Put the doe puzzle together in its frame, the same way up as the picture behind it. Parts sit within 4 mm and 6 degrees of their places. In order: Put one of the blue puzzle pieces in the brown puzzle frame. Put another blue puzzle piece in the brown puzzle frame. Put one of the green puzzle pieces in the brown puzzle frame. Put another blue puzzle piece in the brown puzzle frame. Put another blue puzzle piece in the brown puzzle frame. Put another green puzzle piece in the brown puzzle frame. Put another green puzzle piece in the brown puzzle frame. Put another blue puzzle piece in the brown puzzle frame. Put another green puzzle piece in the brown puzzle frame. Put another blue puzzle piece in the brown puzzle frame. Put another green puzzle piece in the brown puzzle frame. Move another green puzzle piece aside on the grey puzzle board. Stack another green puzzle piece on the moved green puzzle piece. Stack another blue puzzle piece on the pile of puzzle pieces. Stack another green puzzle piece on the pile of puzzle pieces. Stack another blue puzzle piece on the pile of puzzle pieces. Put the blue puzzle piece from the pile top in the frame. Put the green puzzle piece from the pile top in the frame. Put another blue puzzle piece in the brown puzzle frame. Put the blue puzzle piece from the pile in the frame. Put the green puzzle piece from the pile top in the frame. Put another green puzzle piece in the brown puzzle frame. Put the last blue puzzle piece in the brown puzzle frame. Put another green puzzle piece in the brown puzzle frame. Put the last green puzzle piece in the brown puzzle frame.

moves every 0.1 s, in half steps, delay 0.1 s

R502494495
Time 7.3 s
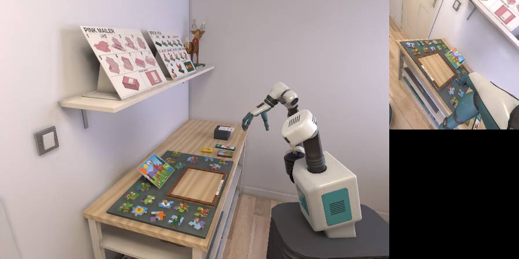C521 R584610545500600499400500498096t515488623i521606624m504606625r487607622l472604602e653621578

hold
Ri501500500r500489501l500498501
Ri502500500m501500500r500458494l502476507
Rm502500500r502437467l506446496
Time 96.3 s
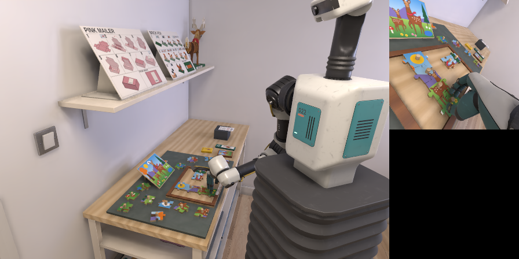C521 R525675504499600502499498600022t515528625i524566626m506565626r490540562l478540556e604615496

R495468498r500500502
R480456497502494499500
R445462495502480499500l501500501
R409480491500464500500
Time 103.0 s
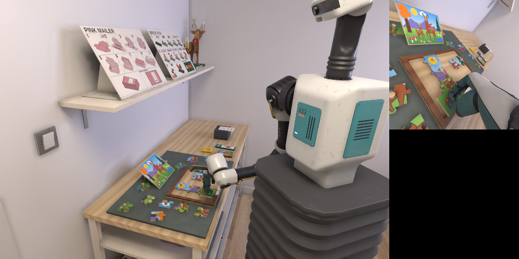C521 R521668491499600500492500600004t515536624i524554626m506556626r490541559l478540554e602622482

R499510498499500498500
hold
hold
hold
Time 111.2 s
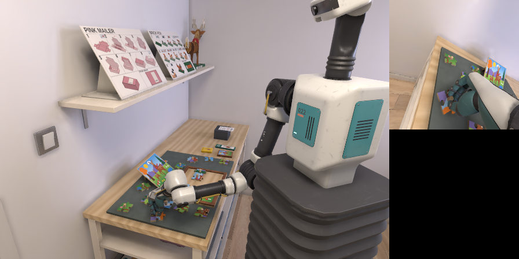C521 R466676463500600500425500566005t515536625i524557626m507554626r490540566l478539559e564626459

Rt501506498i499498499m499499498r500500497l501500498
hold
Rt501508498i499495498m500497499r500500497l501500497
R500494500r500500497
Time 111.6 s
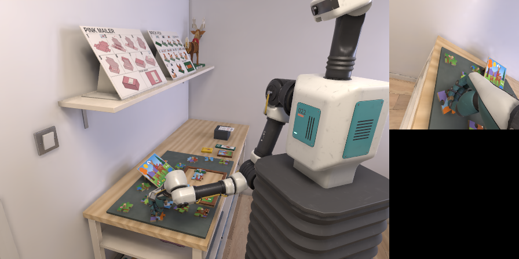C521 R466677463500600500425500566003t515537624i524558626m506553625r490540563l479539557e564626459

R503474501l500500498
R506452504500496500500
R517442517500476500500i499494498r500501498l500501498
R529450532500452500500
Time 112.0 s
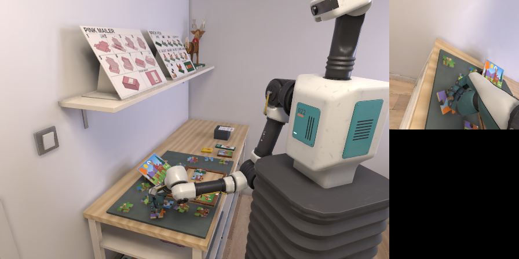C521 R466671463500600500423500564003t515537624i524557626m507552625r490540561l479539555e565626459

R536468538500430500500
R534484539500416500500
R533494537500408500500
R532496535500406500500
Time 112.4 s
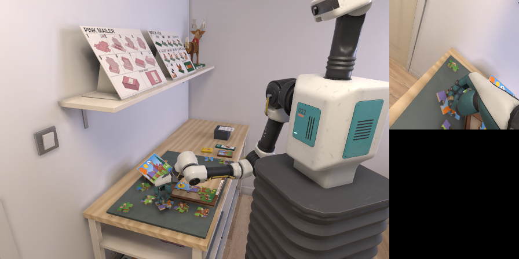C521 R472666471500600500402500520002t515537624i525557626m507552625r490541559l479540554e574625479

R532498533500406500500
R532498533500408500500
R530498534499414498500
R529496532499418498500
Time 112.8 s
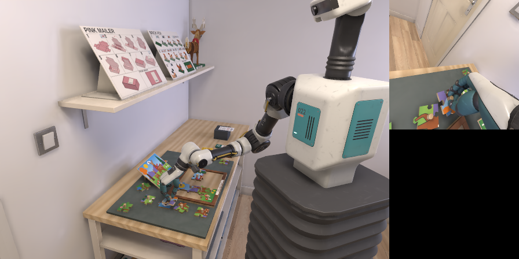C521 R479666478500600501409500458002t515537624i525557626m507552625r490541559l479540554e577611509

R525496531497424499500
R524498530497426499500
R522498530500428500500
R524498530500428500500
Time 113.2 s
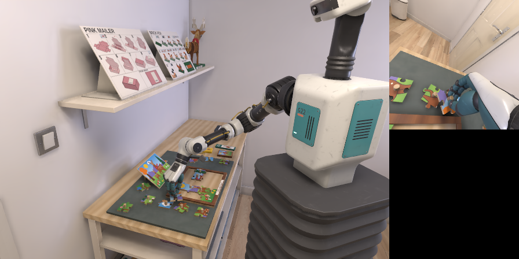C521 R484666484500600500442500418002t515537624i525557626m507552625r490541559l479540554e570593525

R525496533500422500500
R528496534499414498500
R529496538499408498500
R531498537499410498500
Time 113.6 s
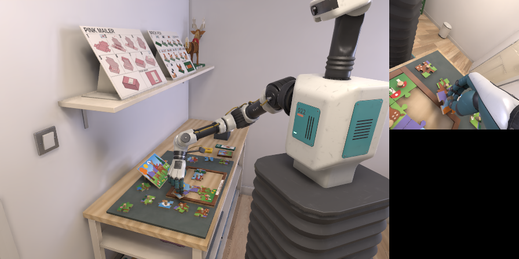C521 R489666491499600500493500400002t515537624i525557626m507552625r490541559l479540554e563588527

R533500537499420498500
R532506535501432497500
R524520525501458497500
R514530514
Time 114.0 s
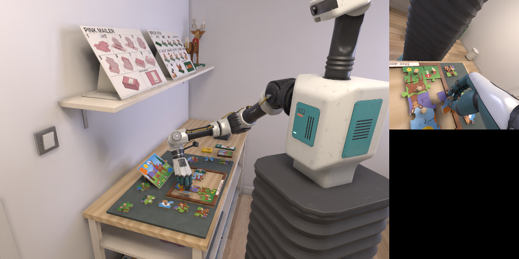C521 R495667498499600499543500410002t515537624i525557626m507552625r490541559l479540554e557594521

R507526506502498499500
R503516501
hold
hold
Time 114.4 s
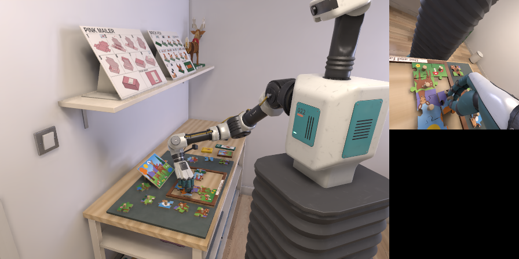C521 R497672499500600500546500411002t515537624i525557626m507552625r490541559l479540554e557598518

hold
hold
Ri498493498m500499500r500501499
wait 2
R500496500496502501500
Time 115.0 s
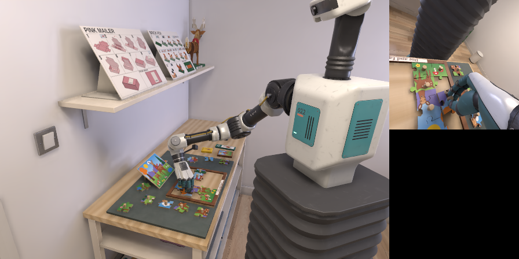C521 R497672499500600500546500411003t515537624i525557626m507553626r490542559l479540554e557598517

R499496503491504504500
R500494504484506504500
R500494504481506505500
R500496504484506504500
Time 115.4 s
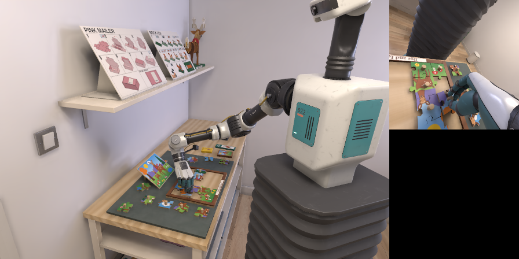C521 R496672500498600494544496410003t515537625i525556626m507552626r490542559l479540554e557596519

R501500502493502503500
R499502498
R499502498
hold
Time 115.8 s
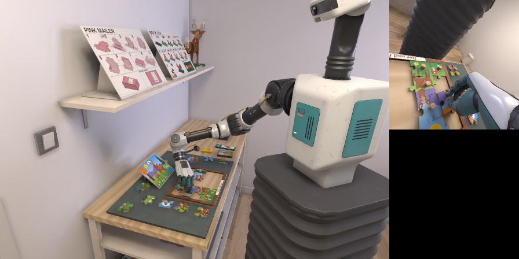C521 R496672500496599487542490410003t515537625i525556626m507552626r490542559l479540554e557595520

R501498497
hold
R503498497
hold
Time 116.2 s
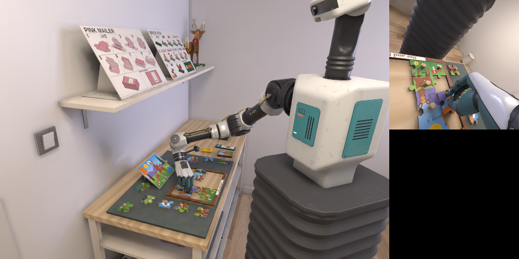C521 R496672500496599487542490410003t515537624i525557626m507553626r490542559l479540554e556596519

R502498499
R500498500500502500500
R502498499
R502498499504502499500
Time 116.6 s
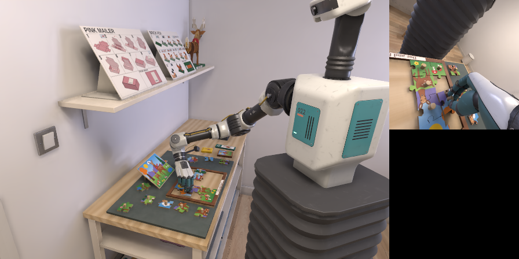C521 R496673500496599487542490410002t515537624i525556626m507553626r490542559l479540554e557596519

R499498498507500497500
R498500494509500496500t503507498i498494498
R500500494507500497500
R502500495506500498500
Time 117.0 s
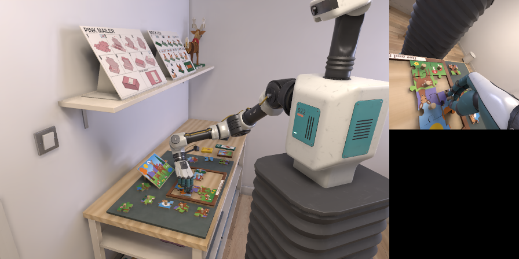C521 R496673500497600491541493409002t515537624i524557626m507553626r490542559l479540554e557596519

R504498499
R502498499504500499500
R500498500
R499498498504500499500
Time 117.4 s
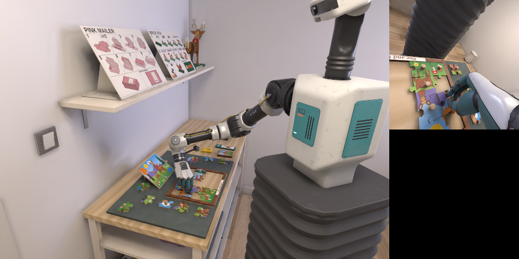C521 R496673500499600494541495409002t515537624i524557626m507553626r490542559l479540554e557597518

R499498496
R500500494504500500500
R502500495
R503500497504500499500
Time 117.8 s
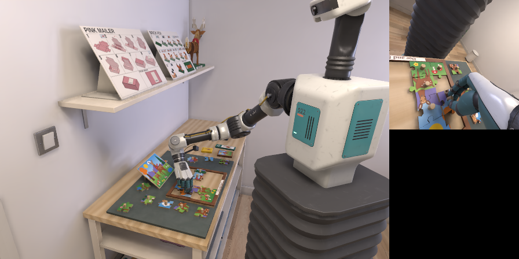C521 R496673500499600496541497409003t515537624i524557626m507553626r490542559l479540554e557598518

R501502497
R500504496502500499500
R501506497
hold
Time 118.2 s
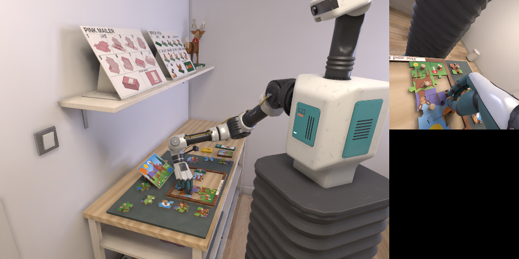C521 R496674500500600498541498409002t515537624i524557626m507553626r490542559l479540554e557598517

hold
R499498498
hold
hold
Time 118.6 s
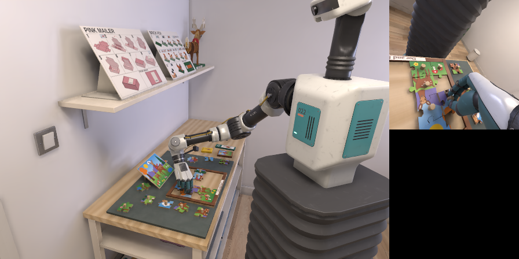C521 R496674500500600498541499409002t515537624i524557626m507552626r490542559l479540554e557598517

R501498497
hold
hold
R501492497
R501486497498500501500
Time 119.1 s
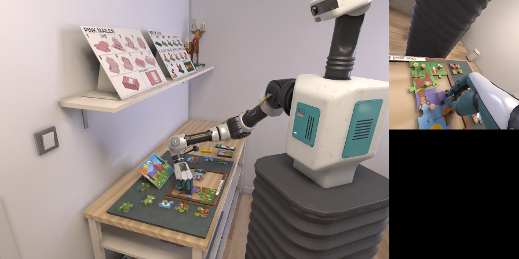C521 R496674500500600498541499409003t515537624i524557626m507552626r490542559l479540554e557598517

R500486500491502504500t501506498i499494498
R501492502483502506500t501505499i499495499r500500501
R501496504479502508500l500500501
R503496501478502508500i498495498
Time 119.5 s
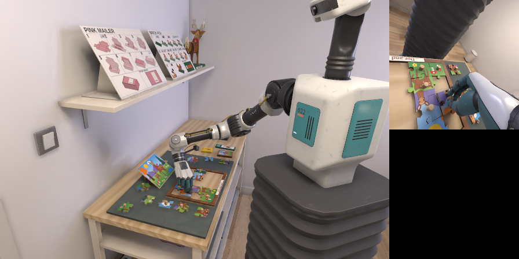C521 R496672500498600493541494409003t515537624i525557626m507552626r490542559l479540554e557596519

R503496501485502506500
hold
hold
hold
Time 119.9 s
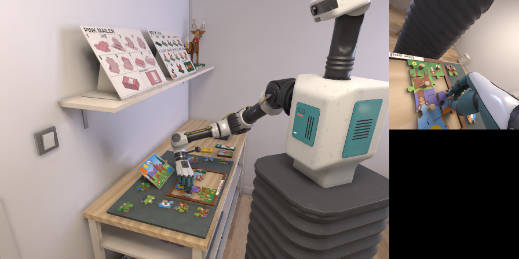C521 R496672500494598482540486409003t515537625i524557626m507552626r490542560l478540555e557594521

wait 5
R501498497502500499500t501506498
R500498496506496498500
R500496496509494496500i499494498
R499496496512494498500
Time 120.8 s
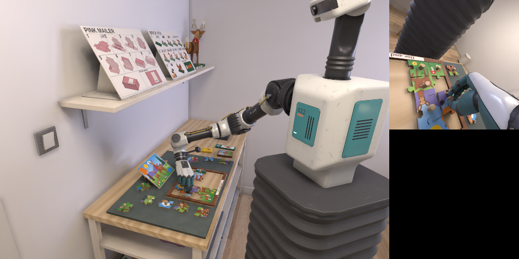C521 R496672500494598483540487409003t515537625i524557626m507552626r490542560l478540555e557595520

R499498496510496498500l501500499
R501502497t501507498
R503504497
Rr500500499
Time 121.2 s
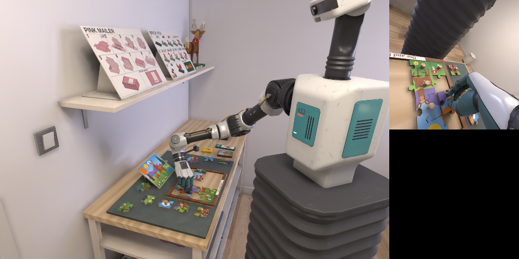C521 R496673500496599490543492410003t515537625i524557626m507552626r490542560l479540554e557596519

R501500497
hold
R502498499
hold
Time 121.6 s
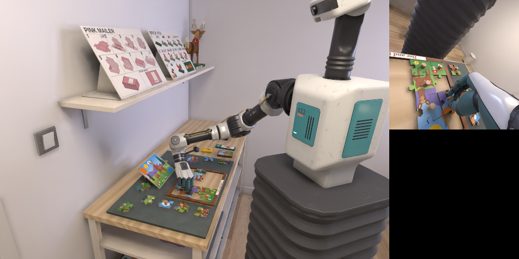C521 R496673500496599490543492410003t515537625i524557626m507552626r490542559l479540554e557597518

R500498500
R497496499
R499496496
R500496496
R505498496
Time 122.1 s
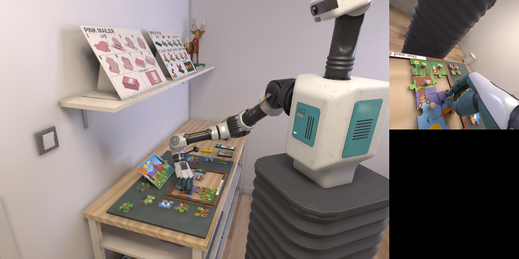C521 R496673500496599490543492410003t515537625i524557626m507552626r490542559l479540554e556597518

hold
R503498501
R499496503
R498498501
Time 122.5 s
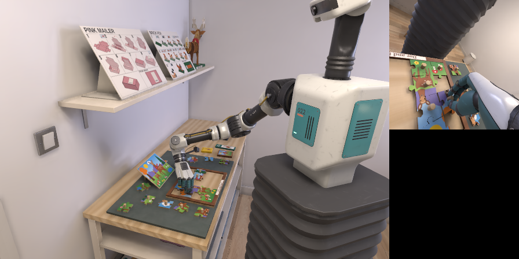C521 R496674500496599490543492410003t515537625i524557626m507552626r490542559l479540554e557597518

R501502497
R502504495
R502502495
R501500497
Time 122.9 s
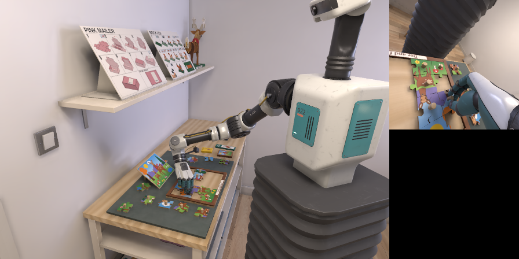C521 R496675500496599490543492410003t515537625i524557626m507552626r490542559l479540554e556597518

R501500497
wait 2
Rt500503499i499497499
Rt500501500i500501500m500500501
Rt500498500i500502500m500502500
Rt500496500i500504500m500505500
Rt500491500i500509500m500515500r500500502l500500502
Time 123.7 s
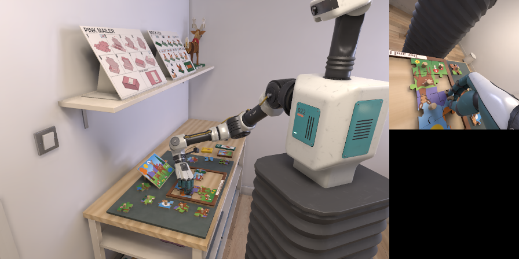C521 R496675500496599490543492410005t515536625i524558626m507552626r490542559l479540554e556598517

Rt500490499m500514499r500499504l500500503
Rt501490500i500504500m500508500r500499505
Rt501492500m500501500r500499504l500500503
R499484498i500498499
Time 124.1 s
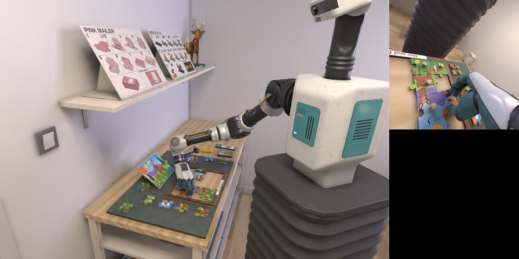C521 R496675500496599490543492410024t515527624i524566626m507566625r491541563l479540556e556598517

R495462498r500500502
R475452490500516500500t500503501l500499501
R447464479500544500500t500505500
R422484469502572499500t500505500l500499501
